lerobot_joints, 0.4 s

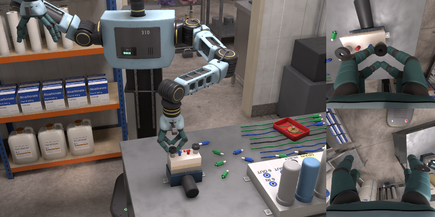R joints 167 58 -130 96 -51 116 123, 363 -331 490, 0 0 -100, 0 100 0, 112, tips 19 -66 131, 19 66 131, -19 66 131, -19 -66 131. L joints 80 31 -82 77 -99 91 -37, 551 151 146, 0 0 -100, 12 -99 0, 21, tips 19 18 130, 19 -18 131, -19 -6 127, -19 6 127. Torso joints 770. Base. Camera 1599 171 908, -86 -4 -50, -3 100 -2
{"right_j1.pos": 167.3, "right_j2.pos": 58.0, "right_j3.pos": -130.2, "right_j4.pos": 96.1, "right_j5.pos": -51.2, "right_j6.pos": 115.5, "right_j7.pos": 123.1, "right_grip.pos": 100, "right_thumb_x.pos": 18.6, "right_thumb_y.pos": -65.9, "right_thumb_z.pos": 131.1, "right_index_x.pos": 18.6, "right_index_y.pos": 65.7, "right_index_z.pos": 131.2, "right_middle_x.pos": -18.6, "right_middle_y.pos": 65.7, "right_middle_z.pos": 131.2, "right_ring_x.pos": -18.6, "right_ring_y.pos": -65.7, "right_ring_z.pos": 131.2, "left_j1.pos": 79.7, "left_j2.pos": 30.5, "left_j3.pos": -81.8, "left_j4.pos": 77.3, "left_j5.pos": -99.4, "left_j6.pos": 90.8, "left_j7.pos": -36.9, "left_grip.pos": 19, "left_thumb_x.pos": 18.9, "left_thumb_y.pos": 18.5, "left_thumb_z.pos": 130.3, "left_index_x.pos": 18.6, "left_index_y.pos": -18.4, "left_index_z.pos": 130.6, "left_middle_x.pos": -18.6, "left_middle_y.pos": -5.8, "left_middle_z.pos": 126.6, "left_ring_x.pos": -18.6, "left_ring_y.pos": 6.0, "left_ring_z.pos": 126.8, "t1.pos": 770.3, "forward.pos": 0.0, "left.pos": 0.0, "turn_left.pos": 0.0}

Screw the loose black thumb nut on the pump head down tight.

{"right_j1.pos": 167.3, "right_j2.pos": 58.1, "right_j3.pos": -130.2, "right_j4.pos": 96.2, "right_j5.pos": -51.2, "right_j6.pos": 115.5, "right_j7.pos": 123.1, "right_grip.pos": 100, "right_thumb_x.pos": 18.6, "right_thumb_y.pos": -65.8, "right_thumb_z.pos": 131.2, "right_index_x.pos": 18.6, "right_index_y.pos": 65.7, "right_index_z.pos": 131.2, "right_middle_x.pos": -18.6, "right_middle_y.pos": 65.7, "right_middle_z.pos": 131.2, "right_ring_x.pos": -18.6, "right_ring_y.pos": -65.7, "right_ring_z.pos": 131.2, "left_j1.pos": 81.2, "left_j2.pos": 31.6, "left_j3.pos": -83.7, "left_j4.pos": 75.3, "left_j5.pos": -97.7, "left_j6.pos": 89.7, "left_j7.pos": -100.9, "left_grip.pos": 5, "left_thumb_x.pos": 18.8, "left_thumb_y.pos": 5.2, "left_thumb_z.pos": 125.8, "left_index_x.pos": 18.6, "left_index_y.pos": 3.7, "left_index_z.pos": 121.3, "left_middle_x.pos": -18.6, "left_middle_y.pos": 2.5, "left_middle_z.pos": 122.6, "left_ring_x.pos": -18.6, "left_ring_y.pos": -2.2, "left_ring_z.pos": 122.5, "t1.pos": 770.4, "forward.pos": 0.0, "left.pos": 0.0, "turn_left.pos": 0.0}
